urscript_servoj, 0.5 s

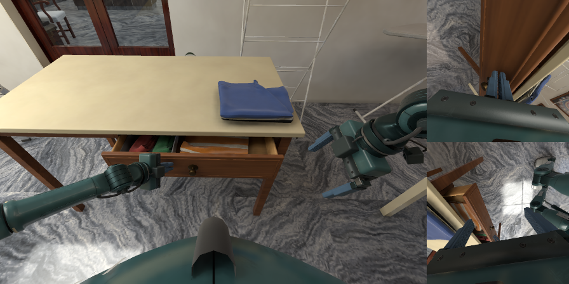R joints 45 76 -45 128 -93 77 -44, 377 -258 269, 18 29 -94, -98 1 -19, 110. L joints 37 49 -70 98 -155 25 -33, 523 160 86, 65 -43 -62, 68 -1 73, 4. Torso joints 377. Base. Head 0 46. Camera 110 0 638, 70 0 -72, 0 -100 0
servoj([0.7872, 1.3213, -0.7833, 2.2316, -1.6317, 1.3466, -0.7667]) # right
rq_move(0) # right
servoj([0.6444, 0.8539, -1.2259, 1.7070, -2.7011, 0.4430, -0.5805]) # left
rq_move(245) # left
set_torso([0.377])
set_base([0.000, 0.000, 0.0000])
set_head([0.0013, 0.7996])

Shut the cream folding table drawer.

servoj([0.7880, 1.3199, -0.7832, 2.2302, -1.6311, 1.3480, -0.7671]) # right
servoj([0.6443, 0.7538, -1.1560, 1.5551, -2.6880, 0.4014, -0.6873]) # left
rq_move(238) # left
set_head([0.0031, 0.7988])
